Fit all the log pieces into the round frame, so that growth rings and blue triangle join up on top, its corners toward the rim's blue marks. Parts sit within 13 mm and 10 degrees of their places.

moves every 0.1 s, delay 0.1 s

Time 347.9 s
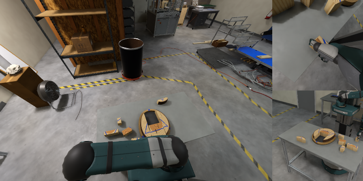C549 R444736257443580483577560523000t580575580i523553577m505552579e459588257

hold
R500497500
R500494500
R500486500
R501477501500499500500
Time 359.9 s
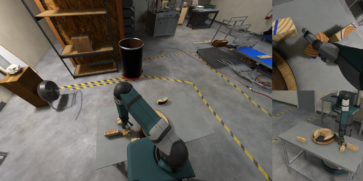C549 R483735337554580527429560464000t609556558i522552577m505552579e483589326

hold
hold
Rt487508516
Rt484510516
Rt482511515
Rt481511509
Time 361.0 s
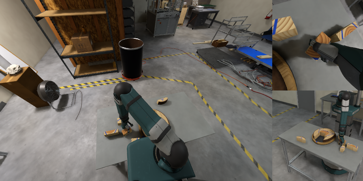C549 R482735337553580528429560463000t578574579i523552577m505552579e483589326

Rt483510496
Rt483510496
hold
hold
Rt488506499
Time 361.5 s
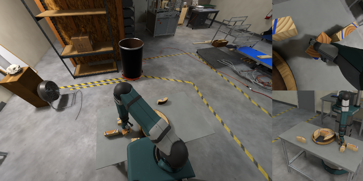C549 R482735337553580528429560464000t578576577i523552577m505552579e483589326

hold
R501497500
R501491500
R500479500
R501468501
R505463505
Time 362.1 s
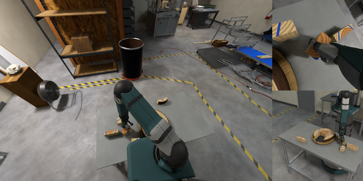C549 R483729337553580528429560464000t578575577i523552577m505552579e484585325

R513463512500502500500
R527473523499504500500
R540485533499505499500
R552494538499507500500
R559498538500508500500
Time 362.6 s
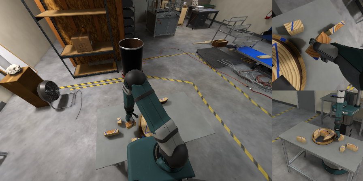C549 R496715349555580524427560468000t578575577i523553577m505552579e498571327

R564499533500508500500
R567499527500508500500
R569499521500507500500
R570499516500507500500
R566500510500506500500
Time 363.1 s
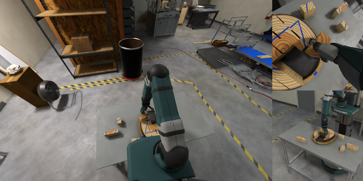C549 R532714364558580516423560478000t578575577i523553577m505552579e524571338

R559501505500505500500
R540502502
R522502501
R509501500500501500500
R504500500
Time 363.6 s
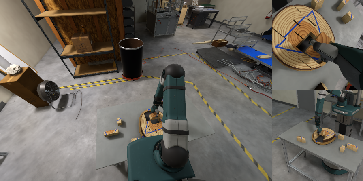C549 R555715366559580513422560483000t578575577i523552577m505552579e543572340

R502500500
hold
hold
R499503500
R499508500500499500500
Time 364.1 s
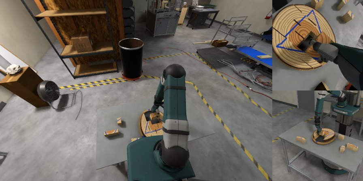C549 R555715366559580512422560484000t578575577i523552577m505552579e544572340

R500515500
R500520500
R500524500
R500526500
R501523500
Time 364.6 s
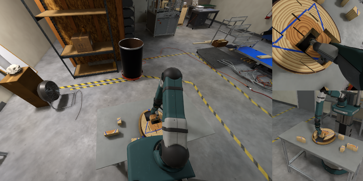C549 R555726366559580513422560483000t578575577i523553577m505552579e544580344

R501519500
R500513500
R500507500
hold
hold
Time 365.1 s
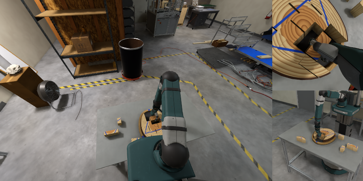C549 R556733366559580513422560483000t578575577i523552577m505552579e545588348

hold
Rt512494496
Rt514492496
Rt514492495
Rt513491494
Rt510492495
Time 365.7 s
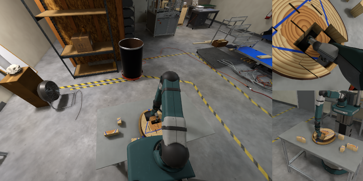C549 R556733366559580513422560483000t590568573i522552577m505552579e545588348

Rt508493495
Rt506494495
Rt505495495
hold
Rt502499497
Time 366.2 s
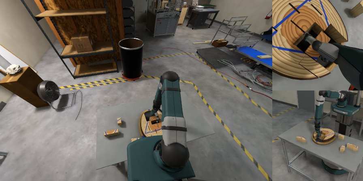C549 R556733366559580513422560483000t603558565i522552577m505552579e545588348

hold
hold
R500499502500501500500t501502496
R501498503500503500500t500502497
R502498499
R503499493t500501499
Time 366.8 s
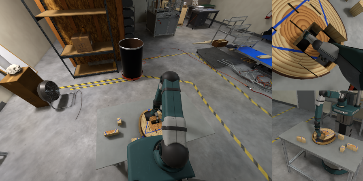C549 R556733367559580511422560485000t605558560i522552577m505552579e545588348

R504500486
R504500482
R504500482t500499500
R504500484
R503500489
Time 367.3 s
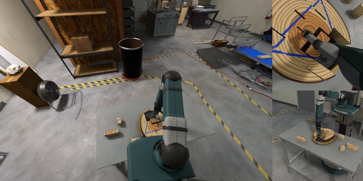C549 R558733360559580511422560485000t605559559i522552577m505552579e547586347

R502499494t500501500
R500498500
R499496503
R499491504t500499500
R498484503
